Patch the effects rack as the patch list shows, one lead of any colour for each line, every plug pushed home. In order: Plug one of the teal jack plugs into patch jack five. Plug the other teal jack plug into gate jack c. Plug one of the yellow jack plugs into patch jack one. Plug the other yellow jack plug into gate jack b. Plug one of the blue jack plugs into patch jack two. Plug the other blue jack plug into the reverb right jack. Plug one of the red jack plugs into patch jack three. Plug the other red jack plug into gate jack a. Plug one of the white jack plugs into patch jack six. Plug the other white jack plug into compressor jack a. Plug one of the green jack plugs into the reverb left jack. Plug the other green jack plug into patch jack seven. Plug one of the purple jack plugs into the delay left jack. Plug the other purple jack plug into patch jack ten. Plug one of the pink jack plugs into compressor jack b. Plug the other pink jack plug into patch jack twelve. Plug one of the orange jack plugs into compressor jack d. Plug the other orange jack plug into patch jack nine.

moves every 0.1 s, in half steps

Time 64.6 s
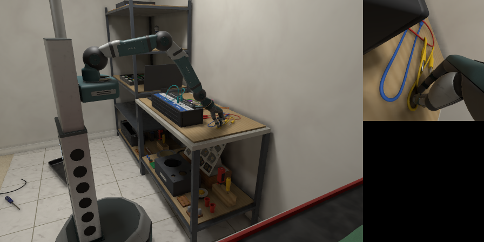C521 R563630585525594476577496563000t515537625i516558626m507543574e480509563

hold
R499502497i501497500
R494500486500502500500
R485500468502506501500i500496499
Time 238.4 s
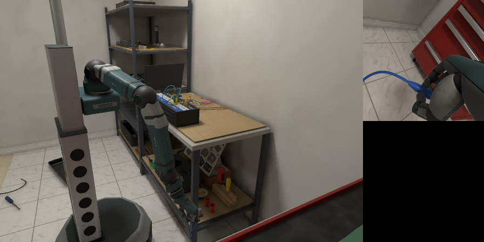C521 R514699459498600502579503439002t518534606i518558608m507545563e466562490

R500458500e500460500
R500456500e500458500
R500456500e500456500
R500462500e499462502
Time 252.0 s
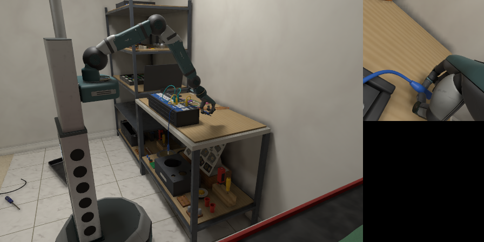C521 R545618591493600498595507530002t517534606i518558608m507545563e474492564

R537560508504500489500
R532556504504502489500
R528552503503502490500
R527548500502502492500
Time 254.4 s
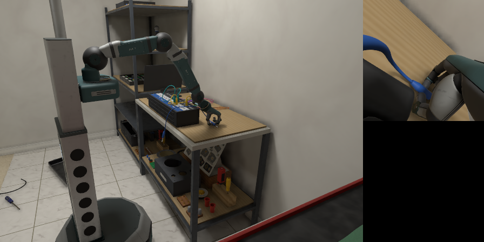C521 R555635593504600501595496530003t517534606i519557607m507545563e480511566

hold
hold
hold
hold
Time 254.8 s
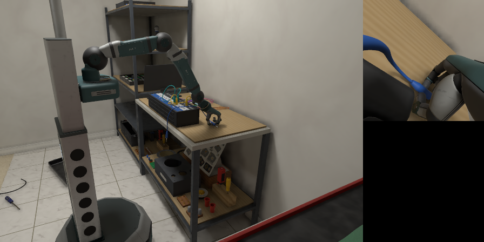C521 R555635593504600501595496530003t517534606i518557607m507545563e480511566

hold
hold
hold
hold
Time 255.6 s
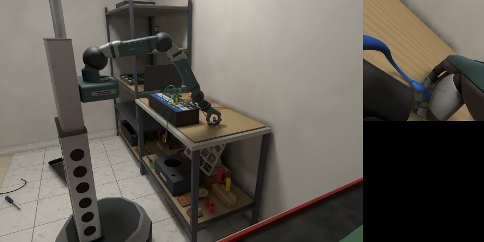C521 R555635593504600501595496530003t517534606i518557607m507545563e480511566

hold
hold
hold
hold
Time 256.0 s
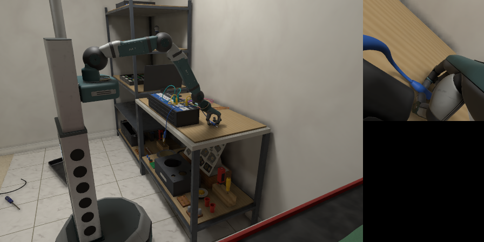C521 R555635593504600501595496530003t517534606i518557607m507545563e480511566

hold
hold
hold
Rt501505498i501496497
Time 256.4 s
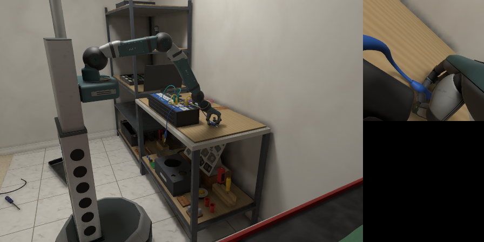C521 R555635593504600501595496530003t517534606i518557607m507545563e480511566

Rt500501499i500499499
Rt500499500i500501500
Rt500496500i500503500
Rt500494500i499506500m500500501
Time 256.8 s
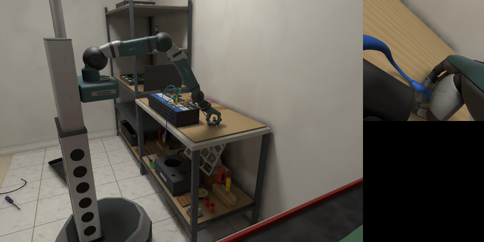C521 R555635593504600501595496530005t517532606i518559607m507545563e480511566

Rt500493501i499508500m500499505
Rt500497500i499505500m500498507
Rm500499508
Rt500501499m499500506
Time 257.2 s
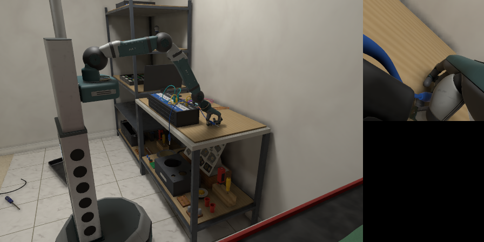C521 R555635593504600501595496530013t517527607i517566607m507544569e480511566

Rm499500507
Rt500501500m499500505
Rt500502500m500500505
Rm500500504
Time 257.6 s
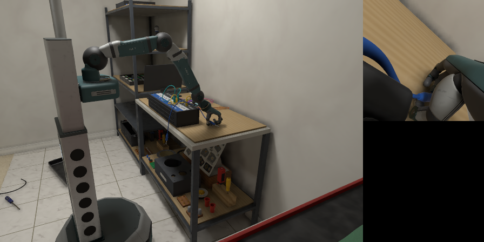C521 R555635593504600501595496530013t517527607i517566607m506544574e480511566

hold
R500494500t500503498
R500474500
R498454499m500500501
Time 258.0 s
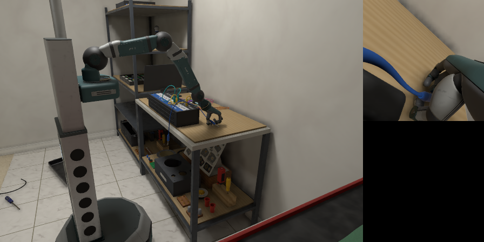C521 R556633593504600501595496530013t518528607i517566607m506544577e480509565

R494438494499502502500m500499500
R488432486498502506500t500502499m500499499
R483430476497504510500
R477432467496504511500m501500499
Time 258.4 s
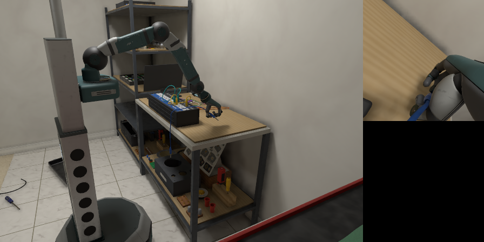C521 R553620590500600500596500529010t518529606i517566607m506543576e476497563

R472430462496506511500m501500499
R470426461498506514500t499500500m500500499
R471424459497506516500m500500498
R474434464496504513500t500499500
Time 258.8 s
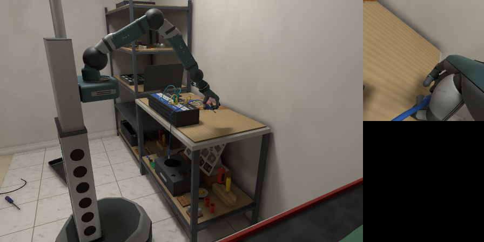C521 R547605582492600498597508524010t517529606i517566607m506543575e470482559

R486462479498502508500t500499500
R496488492
Rt500500501m500501500
Rm499501500
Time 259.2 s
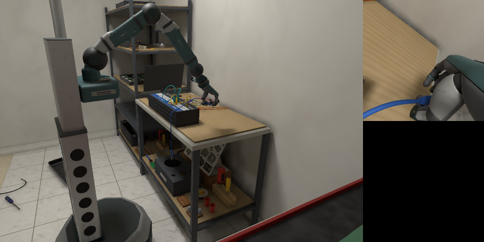C521 R545600579489599497597512523012t517528606i517566607m507543574e468478557

hold
hold
R499500497
hold
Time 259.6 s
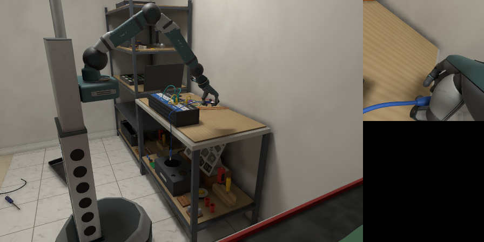C521 R545601579488599497596512523012t517528607i517566607m506544574e468478557

Rt500500499
hold
hold
hold
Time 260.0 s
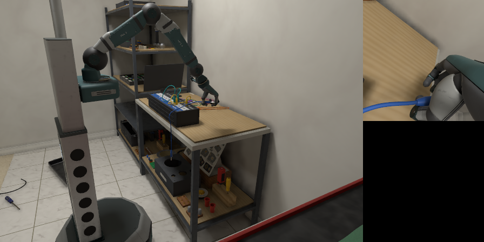C521 R545600579488599497596512523012t517528606i517566607m506544574e467478557

Rt500499502i499501503
Rt502492510i498510512
Rt499479517i497525517
Rt499469516i497534513
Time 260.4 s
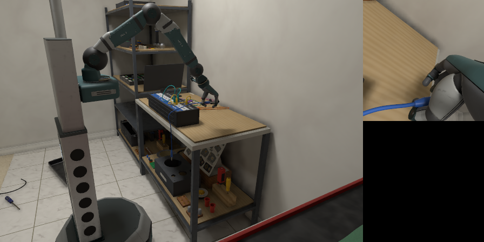C521 R545600579488599497596512523019t518524612i516572616m506544574e467478557

Rt498468507i500528504
Rt499480501
Rt499490498i502504499
Rt499496499
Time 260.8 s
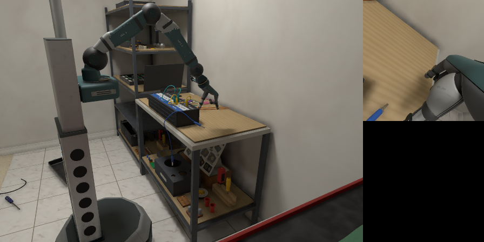C521 R545600579488599497597512523069t516490624i515602625m506544574e467478557

hold
hold
hold
hold
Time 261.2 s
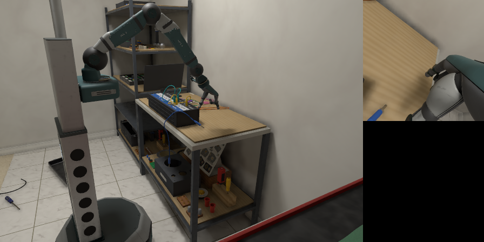C521 R545600579488599497597512523072t515488623i516605624m506544574e467478557

hold
hold
hold
hold
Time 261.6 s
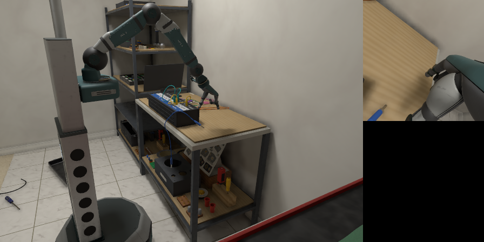C521 R545600579488599497597512523072t515488623i516605624m506544574e467478557

hold
hold
hold
hold
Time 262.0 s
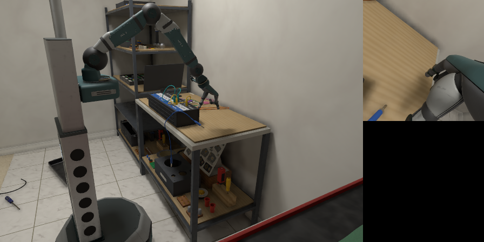C521 R545600579488599497597512523072t515488623i516605624m506544574e467478557

hold
hold
hold
hold
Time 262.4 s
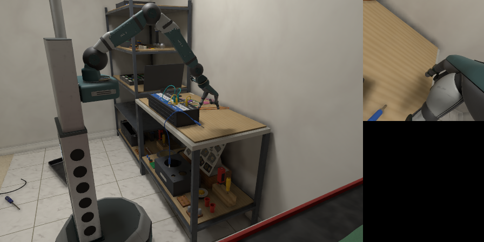C521 R545600579488599497597512523072t515488623i516605624m506544574e467478557

hold
hold
hold
hold
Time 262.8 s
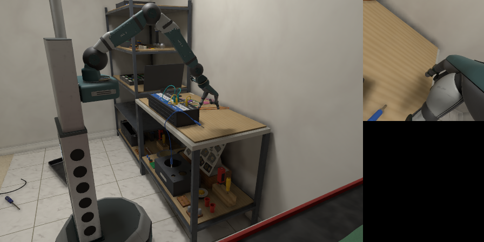C521 R545600579488599497597512523072t515488623i516605624m506544574e467478557

hold
hold
hold
hold
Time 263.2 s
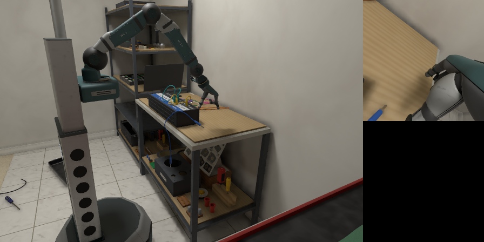C521 R545600579488599497597512523072t515488623i516605624m506544574e467478557

hold
hold
hold
hold
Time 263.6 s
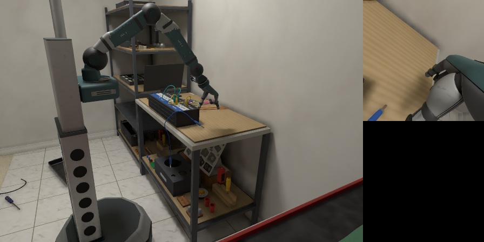C521 R545600579488599497597512523072t515488623i516605624m506544574e467478557

hold
hold
hold
R492498498t500502501i500499501
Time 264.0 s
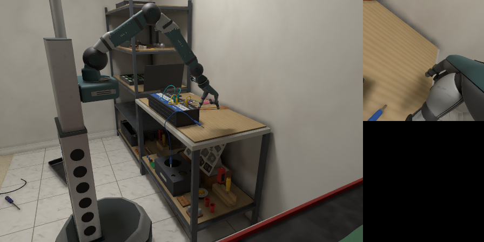C521 R545600579488599497597512523072t515488623i516605624m506544574e467478557

R459490491497494503500t500517501i500489501
R419482483492488504500t500516501
R395474479490484505500t500512501i499485501
R388474477490482505500t500505500i499487500
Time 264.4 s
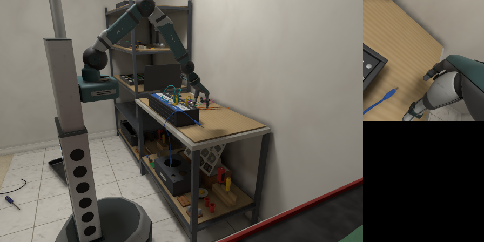C521 R528597575487599491594515531049t515504627i515591625m506544574e461470556

R388474477489482507500t500506499i500487500
R388476477489482507500t500500498i500489500
R384478475489480507500t500507499i500488500
R381486477487476506500t500509499i500488500
